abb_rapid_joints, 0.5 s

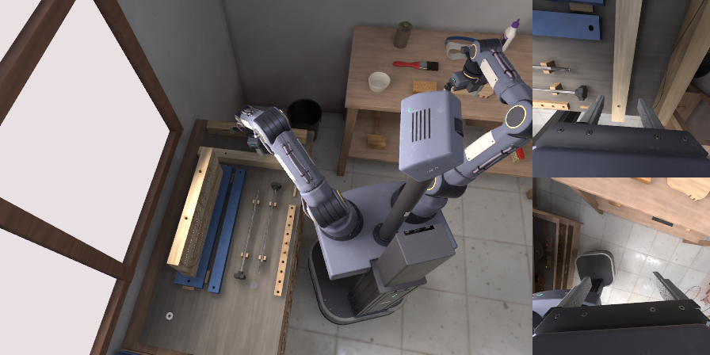R joints 9 -1 -4 98 -20 79 -10, 355 -371 400, 0 0 -100, 0 -100 0, 110. L joints 11 41 -18 86 2 55 43, 477 358 160, -8 -19 -98, 92 -38 0, 60. Torso joints 594. Base. Camera -368 391 1517, 46 -1 -89, -20 -98 -9
T_ROB_R: MoveAbsJ [9.2,-1.4,-4.4,98.1,-19.9,79.0,-10.4], vmax, fine, tool0;
T_ROB_R: g_MoveTo 110.0;
T_ROB_L: MoveAbsJ [11.2,40.7,-17.8,85.7,1.6,55.4,42.6], vmax, fine, tool0;
T_ROB_L: g_MoveTo 60.3;
Set_torso [594.4];
Set_base [0.0,0.0,0.0];

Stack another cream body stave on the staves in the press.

T_ROB_L: MoveAbsJ [11.7,42.2,-18.9,83.9,0.3,53.4,42.3], vmax, fine, tool0;
